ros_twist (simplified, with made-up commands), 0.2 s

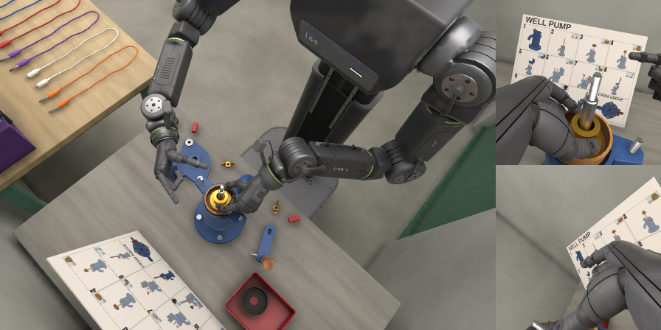R 486 -62 280, -13 99 0, 99 13 0, 61, tips 13 -11 103, 12 89 104, 5 37 62, -8 34 55, -18 33 50. L 445 -1 216, 36 -65 -67, -87 -49 0, 20, tips 14 -17 105, 14 -61 106, 5 -38 53, -9 -36 47, -18 -35 42. Base. Camera 616 144 962, -34 -20 -92, -68 73 9

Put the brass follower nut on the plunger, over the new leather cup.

right_twist: {linear: {x: 0.000, y: 0.000, z: 0.000}, angular: {x: 0.00, y: 0.00, z: 0.00}}
right_gripper: {position: 0.061}
right_thumb: {thumb_x: 0.000, thumb_y: 0.000, thumb_z: 0.000}
right_index: {index_x: 0.000, index_y: 0.000, index_z: 0.000}
right_middle: {middle_x: 0.000, middle_y: 0.000, middle_z: 0.000}
right_ring: {ring_x: 0.000, ring_y: 0.000, ring_z: 0.000}
right_little: {little_x: 0.000, little_y: 0.000, little_z: 0.000}
left_twist: {linear: {x: 0.000, y: 0.000, z: 0.000}, angular: {x: 0.00, y: 0.00, z: 0.00}}
left_gripper: {position: 0.022}
left_thumb: {thumb_x: 0.002, thumb_y: 0.014, thumb_z: 0.001}
left_index: {index_x: 0.004, index_y: -0.015, index_z: 0.001}
left_middle: {middle_x: 0.000, middle_y: 0.000, middle_z: 0.000}
left_ring: {ring_x: 0.000, ring_y: 0.000, ring_z: 0.000}
left_little: {little_x: 0.000, little_y: 0.000, little_z: 0.000}
cmd_vel: {linear: {x: 0.000, y: 0.000}, angular: {z: 0.00}}
